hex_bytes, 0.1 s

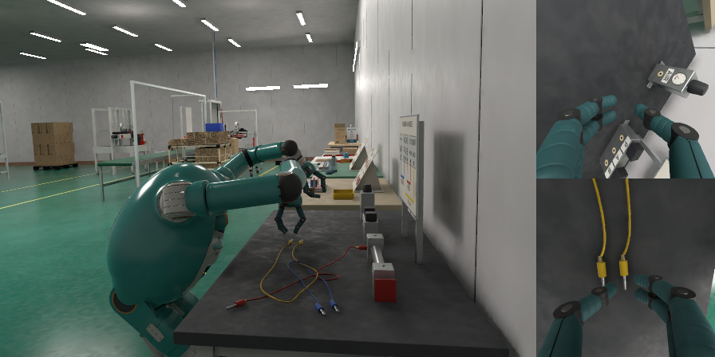R 71 385 1626, -2 100 1, -97 -2 25, 22, tips 0 -20 145, 12 19 146, -12 19 147. L 215 289 1902, 55 83 11, 76 -55 34, 24, tips 0 21 145, 12 -20 147, -12 -20 147. Base. Camera 438, 0 12 99, 100 3 0

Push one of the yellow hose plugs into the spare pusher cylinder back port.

8607F28647F980A7E3E148008147FA8007F37FA800800800800800800800800800CE6800800800800800800800800800800800800
